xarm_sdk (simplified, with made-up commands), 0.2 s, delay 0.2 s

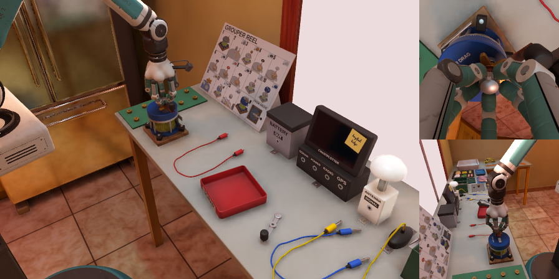R 586 6 164, 1 0 -100, -98 19 -1, 22, tips 0 -18 148, 18 -5 147, 12 16 146, -12 15 147, -17 -6 147. Camera -23 -934 810, 52 61 -60, 73 -68 -5
arm.set_servo_cartesian([585.8, 5.8, 164.1, -179.5, 0.0, -100.7])
arm.set_gripper_position(120)
arm.move_thumb(0.0, -18.4, 147.7)
arm.move_index(18.5, -4.8, 147.2)
arm.move_middle(11.8, 15.7, 146.2)
arm.move_ring(-11.7, 15.4, 147.0)
arm.move_little(-17.4, -6.0, 146.5)

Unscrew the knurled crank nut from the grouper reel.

arm.set_servo_cartesian([585.6, 6.0, 168.9, -179.6, -0.1, -107.8])
arm.set_gripper_position(190)
arm.move_thumb(0.0, -25.7, 146.9)
arm.move_index(24.5, -7.8, 146.2)
arm.move_middle(15.8, 20.7, 146.2)
arm.move_ring(-14.5, 19.8, 146.4)
arm.move_little(-24.2, -8.3, 146.7)
